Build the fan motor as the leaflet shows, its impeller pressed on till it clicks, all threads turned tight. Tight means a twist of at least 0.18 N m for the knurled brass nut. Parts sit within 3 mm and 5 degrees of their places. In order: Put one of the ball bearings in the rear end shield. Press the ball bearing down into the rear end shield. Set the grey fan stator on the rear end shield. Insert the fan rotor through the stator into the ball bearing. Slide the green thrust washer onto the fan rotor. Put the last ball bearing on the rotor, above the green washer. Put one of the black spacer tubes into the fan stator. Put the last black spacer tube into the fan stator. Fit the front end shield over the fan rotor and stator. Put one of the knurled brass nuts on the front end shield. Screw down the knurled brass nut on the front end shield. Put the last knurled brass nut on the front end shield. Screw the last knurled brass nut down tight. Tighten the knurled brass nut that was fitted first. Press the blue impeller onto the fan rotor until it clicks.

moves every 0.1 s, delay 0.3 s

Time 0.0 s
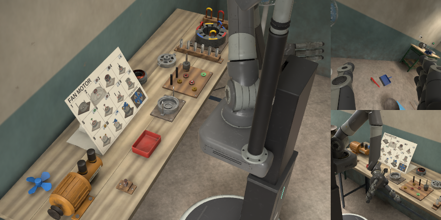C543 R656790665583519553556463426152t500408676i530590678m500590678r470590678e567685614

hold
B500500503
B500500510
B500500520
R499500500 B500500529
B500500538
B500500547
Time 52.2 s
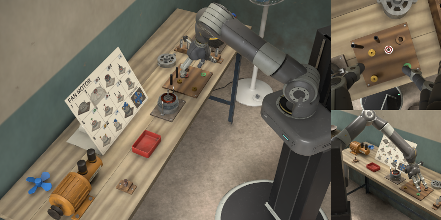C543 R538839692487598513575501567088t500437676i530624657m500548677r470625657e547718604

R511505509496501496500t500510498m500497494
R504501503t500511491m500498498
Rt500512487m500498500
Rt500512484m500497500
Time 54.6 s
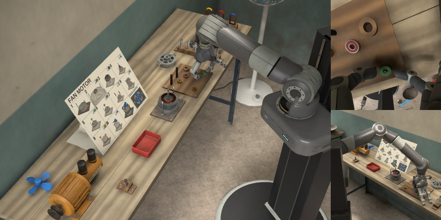C543 R550856702500600500576500564038t500468658i530624657m500529660r470625657e549735617

Rt500503500m500495500
Rt500503500m500495500
Rt500503500m500495500
Rt500504499m500495500
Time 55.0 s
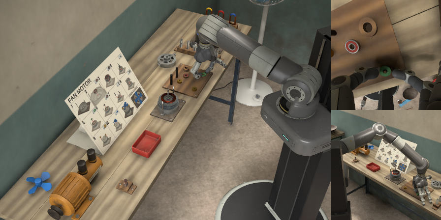C543 R550856702500600500576500564029t500473658i530624657m500524660r470625657e549735617

Rt500504499m500495500
Rt500500499m500498499
Rt500501498i500495504m500496497r500496503
Ri500493506r500493506
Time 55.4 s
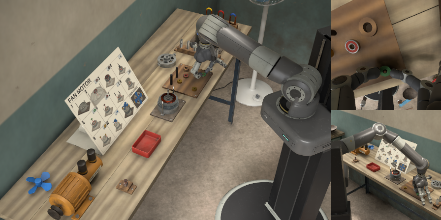C543 R550856702500600500576500564020t500476658i530624657m500519660r470625657e549735617

Rt500504499i500493506m500495498r500493506
Ri500492506r500492506
Ri500493505r500493505
Ri500494504
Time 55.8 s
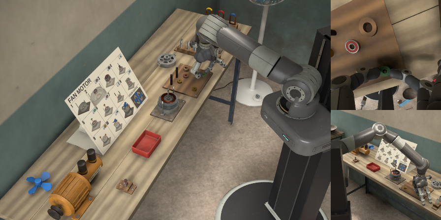C543 R550856702500600500576500564020t500475658i530621660m500518659r470621660e549735617

Ri500494504r500494504
R500499500
R500492500
R499483498
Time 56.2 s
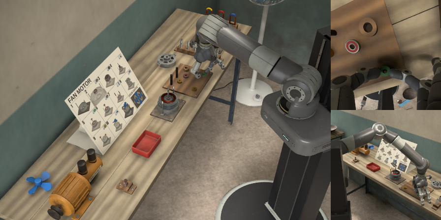C543 R550856702500600500576500564019t500476658i530613666m500518660r470613666e549735617

R493474490
R485470481
R477474471500499500500
R471480463
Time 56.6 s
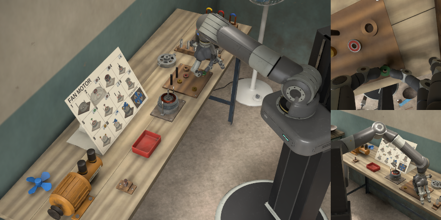C543 R549851701500600500576500564019t500476658i530609669m500518660r470609669e549730614

R468483459
R468484458e487486459
R468484458
R467484458
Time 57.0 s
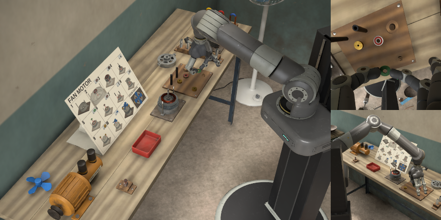C543 R538840687500600500576500565019t500476658i530609669m500518660r470609669e544720600

R468484458
R468484458
R468484458
R468485459
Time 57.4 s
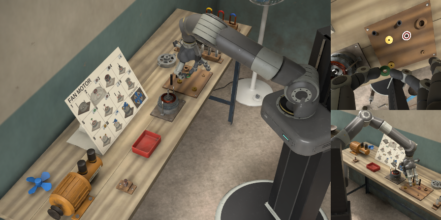C543 R526834671500600500576500565019t500476658i530609669m500518660r470609669e541716586

R470487461499499500500
R473491465
R483501478
R492511490
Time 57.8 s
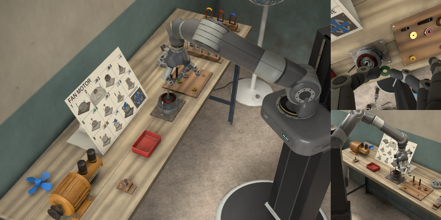C543 R512827653500600500576500565019t500476658i530609669m500518660r470609669e540711570

R498511498
hold
hold
hold
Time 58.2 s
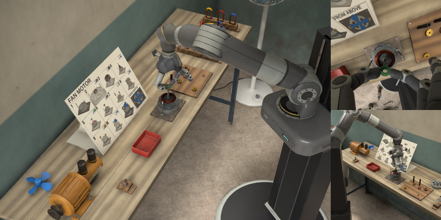C543 R504827642500600500575500566019t500476658i530609669m500518660r470609669e539711562

R500504501
R500508501
R500510500
R500510499e496508498
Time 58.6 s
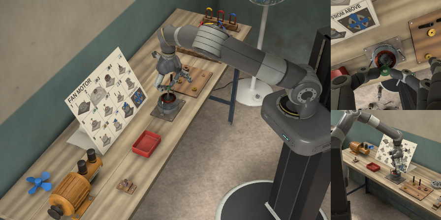C543 R504828642500600500575500566019t500476658i530609669m500518660r470609669e539712563

R500511499
R500512500
R500513501
R500515500
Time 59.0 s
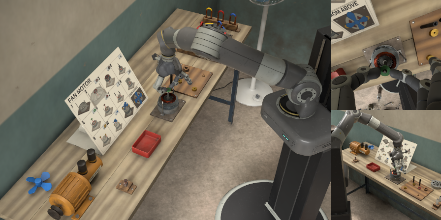C543 R504832642500600500575500566019t500476658i530609669m500518660r470609669e538715563

R500516499
R500514500
R500508501
hold
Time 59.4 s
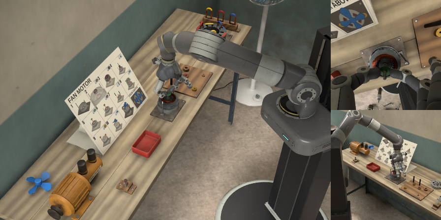C543 R504839642500600499575500566019t500476658i530609669m500518660r470609669e536719564

hold
hold
Rt500501499m500497498
Rt500499500m500499500
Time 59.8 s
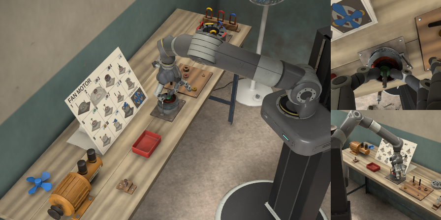C543 R504842642500600500575500566019t500476658i530609669m500518660r470609669e535720565

Rt500498500m500502500
Rt500497500m500503500
Rt500495500i500501499m500507500r500501499
R500499500t500494500i500508494m500509500r500508494
Ri500512491r500512491
Ri500511492r500512492
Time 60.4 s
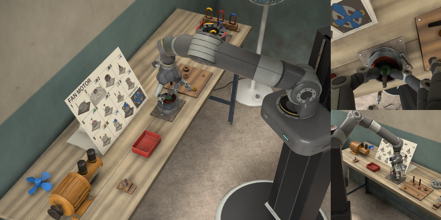C543 R504842642500600500575500566023t500474658i530609669m500520660r470609669e535720565

Rt500499500i500508494r500508494
Ri500506496r500505496
R501498499i500504497r500503497
R501491499
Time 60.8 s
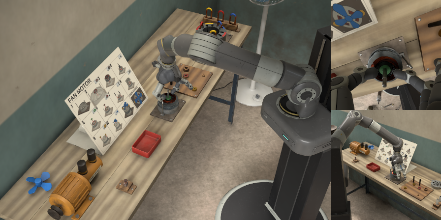C543 R504841642500600500575500566035t500469658i530620661m500528660r470620660e535720565

R500482500
R500472502500501500500
R502466506500503500500t500499500m500502500
R505468512500508500500
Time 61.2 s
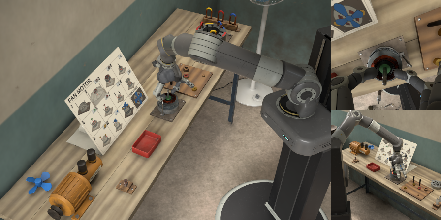C543 R504840642500600500575500566036t500469658i530625657m500528660r470624658e536719564

R508475519500512500500
R510489524500515500500
R511500527500517500500
R511506528500518499500
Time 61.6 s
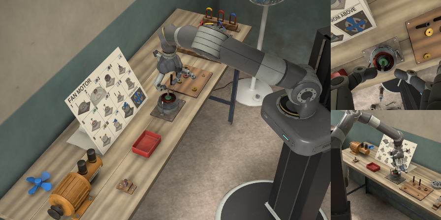C543 R505827645500600500579500561038t500469658i530624657m500529660r470624657e539713564

R511506528500518500500
R511507528500518500500
R511507528500518500500
R511507528500517500500
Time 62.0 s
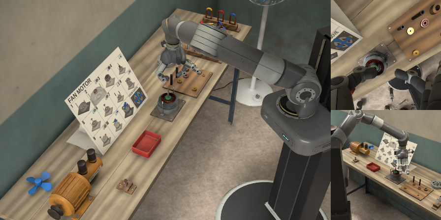C543 R510825658500600500593500536039t500468658i530624657m500530660r470624657e537717572

R511506527500517501500
R512506527501518500500
R512507527501518500500
R511507528500517500500
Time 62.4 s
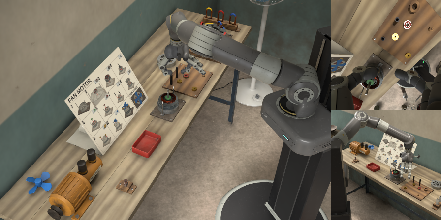C543 R514828669500600499599500513039t500468658i530624657m500530660r470624657e536723580

R511506529500517500500
R512506528501518500500e502518521
R511507527501518501500e503518520
R511507527501517501500e504519522
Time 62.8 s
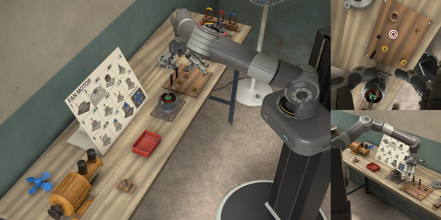C543 R520831682501600499598499482039t500468658i530624657m500530660r470624657e537731592

R511509526500516500500e506518522
R509517521500513500500
R506523515501509501500
R503524507501505501500
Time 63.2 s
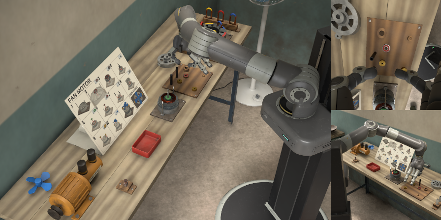C543 R525834695500600500590500457039t500468658i530624657m500530660r470624657e539740602

R501519502
R501511500
hold
R500500499500500500500
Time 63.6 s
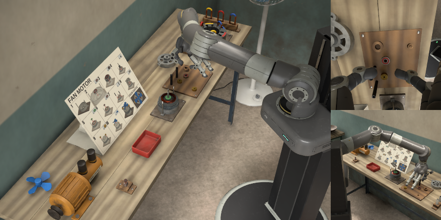C543 R527843700500600500584500446039t500468658i530624657m500530660r470624657e540745606

hold
R500501500
R500507500
R500515499
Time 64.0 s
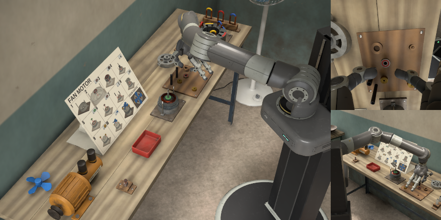C543 R527845700500600500584500446039t500468658i530624657m500530660r470624657e540747606

R500520499
R500520500
R500516500
R500512500
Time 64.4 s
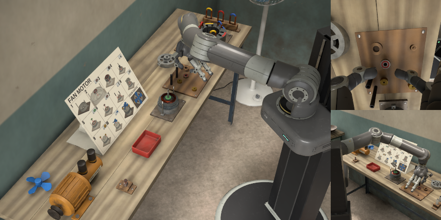C543 R527849700500600500584500446039t500468658i530624657m500530660r470624657e540749607

R500506500
hold
hold
hold
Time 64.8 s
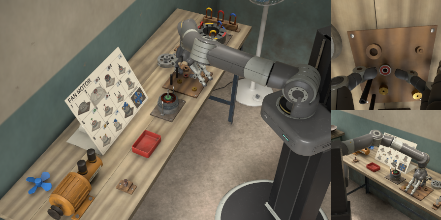C543 R527856700500600500584500446039t500468658i530624657m500530660r470624657e540754608

Rt500506500m500495500
hold
Rm500495500
Rt500503500m500495500
Rt500502500m500495500
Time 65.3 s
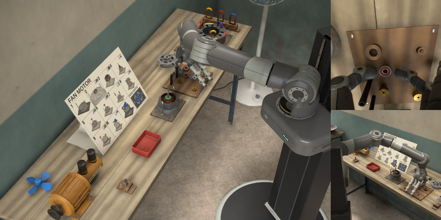C543 R527857700500600500584500446032t500472658i530624657m500527660r470624657e540753608

Rt500497500m500495500
Rm500495500
Rt500499500m500499500
Rt500504499i500499501m500496498r500498502
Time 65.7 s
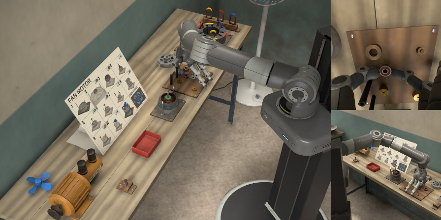C543 R527857700500600500584500446024t500474658i530624657m500522660r470624657e540753608

Rt500505498i500497503m500496497r500496504
Ri500495504m500495498r500494505
Rt500504499i500495504r500492506
Ri500496503r500493505
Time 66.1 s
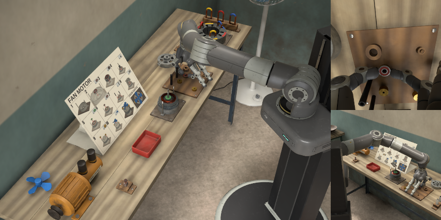C543 R527856700500600500584500446022t500474658i530624658m500519659r470623658e540753608

Rt500505499i500493505m500494498r500493505
Rt500505498i500492506m500493497r500494504
R500496500t500506498i500492506m500492497r500493505
R500488500t500506497i500492505m500491496r500493505
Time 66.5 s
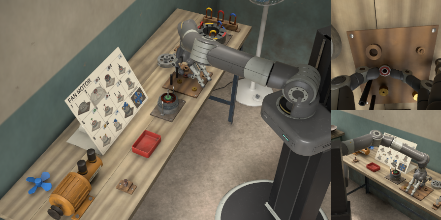C543 R527856700500600500584500446022t500474658i530617663m500519660r470615665e540753608

R499476498t500507497i500494504m500490496r500493504
R499466495i500494503m500489495r500492504
R495461487500498500500t500508496i500494504m500488494r500493504e494476482
R491461477500497499500i500494503m500487494r500494503e491475473
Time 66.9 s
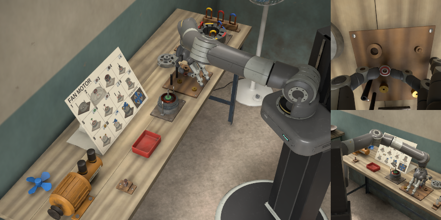C543 R527851700500600500584500446022t500474658i530608670m500520660r470607670e540750607

R486468466500496499500i500493503r500494503e490474466
R484477459500495500500e490477461
R482484455499495500500t500509496i500495502r500496502e491482459
R481486453499495499500
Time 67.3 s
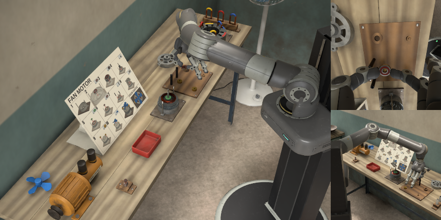C543 R523835690500600501586501450022t500474658i530600674m500519660r470599674e536738596

R481488453499494499500
R482488453499494499500
R482488453500495499500
R482488453500495500500
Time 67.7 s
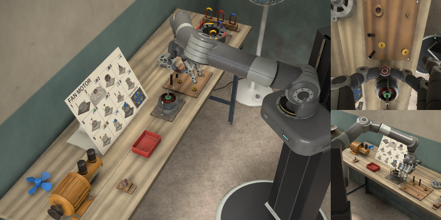C543 R515829670500600500590501457022t500474659i530596675m500519660r470595676e533730577

R482490455499494500500
R485493461499495499500
R489500472499497499500
R494509485499498500500
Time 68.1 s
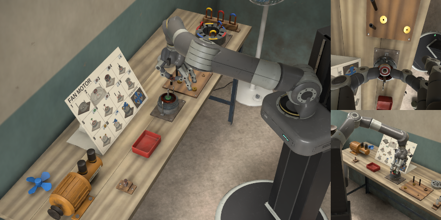C543 R508824652499600501593501463022t500475659i530596676m500519660r470595676e533725563

R498512496
hold
R500501500
hold
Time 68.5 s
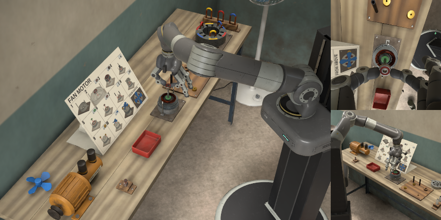C543 R504826641500600500595500468022t500475659i530596676m500519660r470595676e534724553

hold
R500503500
R500506499
R501508499
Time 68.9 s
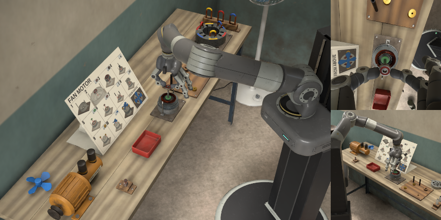C543 R504827642500600500595500468022t500475659i530596676m500519660r470595676e534725553

R501508500
R500509500
R500510500
R500510500e497510498
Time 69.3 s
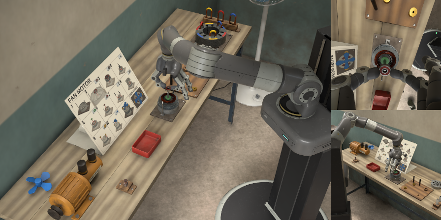C543 R504830641500600500595500468022t500475659i530596676m500519660r470595676e533726553

R500508500e498508497
hold
hold
R500503500501500501500t500514493i500503499m500479489r500504498
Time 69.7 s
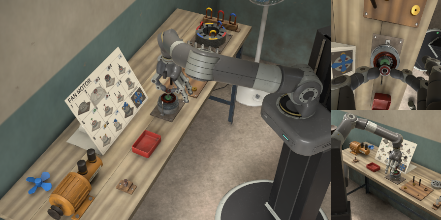C543 R504833641500600500595500468022t500475659i530596676m500519660r470595676e532729553

R501503500501500503500t500521488m500470480
R501503499501500503500t500522487i500501500m500468479r500502499
R501504499501500502500t500523486m500467478
R500505499501500502500t500524485i500498501m500466477r500498501
